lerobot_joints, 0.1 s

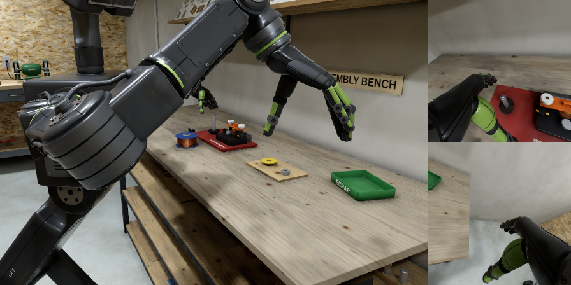R joints 99 52 -63 103 -105 98 -134, 500 -247 294, 0 0 -100, 100 0 0, 96, tips 15 -12 123, 21 106 124, 4 106 125, -13 107 122, -28 104 102. L joints 106 126 -88 87 75 -63 40, 194 759 133, 35 -11 -93, -31 -95 0, 96, tips 16 23 117, 21 -116 118, 4 -117 119, -13 -117 115, -28 -113 96. Torso joints 388. Base. Camera 428 -825 435, -13 95 -27, 99 13 -1
{"right_j1.pos": 99.5, "right_j2.pos": 52.0, "right_j3.pos": -62.8, "right_j4.pos": 103.0, "right_j5.pos": -105.1, "right_j6.pos": 98.2, "right_j7.pos": -134.0, "right_grip.pos": 100, "right_thumb_x.pos": 15.0, "right_thumb_y.pos": -12.1, "right_thumb_z.pos": 123.1, "right_index_x.pos": 21.1, "right_index_y.pos": 105.7, "right_index_z.pos": 124.2, "right_middle_x.pos": 4.0, "right_middle_y.pos": 106.3, "right_middle_z.pos": 125.3, "right_ring_x.pos": -12.5, "right_ring_y.pos": 106.7, "right_ring_z.pos": 121.6, "right_little_x.pos": -28.1, "right_little_y.pos": 104.4, "right_little_z.pos": 102.2, "left_j1.pos": 105.8, "left_j2.pos": 125.9, "left_j3.pos": -87.7, "left_j4.pos": 87.5, "left_j5.pos": 75.1, "left_j6.pos": -63.0, "left_j7.pos": 39.8, "left_grip.pos": 100, "left_thumb_x.pos": 15.6, "left_thumb_y.pos": 22.9, "left_thumb_z.pos": 117.3, "left_index_x.pos": 20.7, "left_index_y.pos": -116.3, "left_index_z.pos": 117.9, "left_middle_x.pos": 4.1, "left_middle_y.pos": -117.0, "left_middle_z.pos": 118.8, "left_ring_x.pos": -13.0, "left_ring_y.pos": -117.1, "left_ring_z.pos": 115.4, "left_little_x.pos": -28.1, "left_little_y.pos": -113.2, "left_little_z.pos": 95.8, "t1.pos": 387.8, "forward.pos": 0.0, "left.pos": 0.0, "turn_left.pos": 0.0}

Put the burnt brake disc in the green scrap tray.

{"right_j1.pos": 99.5, "right_j2.pos": 52.1, "right_j3.pos": -62.8, "right_j4.pos": 103.0, "right_j5.pos": -105.1, "right_j6.pos": 98.2, "right_j7.pos": -134.1, "right_grip.pos": 100, "right_thumb_x.pos": 14.9, "right_thumb_y.pos": -12.0, "right_thumb_z.pos": 123.1, "right_index_x.pos": 21.1, "right_index_y.pos": 105.6, "right_index_z.pos": 124.3, "right_middle_x.pos": 3.9, "right_middle_y.pos": 106.3, "right_middle_z.pos": 125.3, "right_ring_x.pos": -12.6, "right_ring_y.pos": 106.7, "right_ring_z.pos": 121.6, "right_little_x.pos": -28.2, "right_little_y.pos": 104.3, "right_little_z.pos": 102.2, "left_j1.pos": 110.5, "left_j2.pos": 123.9, "left_j3.pos": -96.2, "left_j4.pos": 79.0, "left_j5.pos": 80.2, "left_j6.pos": -54.1, "left_j7.pos": 31.5, "left_grip.pos": 100, "left_thumb_x.pos": 15.3, "left_thumb_y.pos": 23.2, "left_thumb_z.pos": 117.1, "left_index_x.pos": 20.7, "left_index_y.pos": -116.3, "left_index_z.pos": 117.9, "left_middle_x.pos": 3.9, "left_middle_y.pos": -117.4, "left_middle_z.pos": 118.5, "left_ring_x.pos": -13.0, "left_ring_y.pos": -117.1, "left_ring_z.pos": 115.4, "left_little_x.pos": -28.6, "left_little_y.pos": -114.4, "left_little_z.pos": 95.1, "t1.pos": 387.8, "forward.pos": 0.0, "left.pos": 0.0, "turn_left.pos": 0.0}
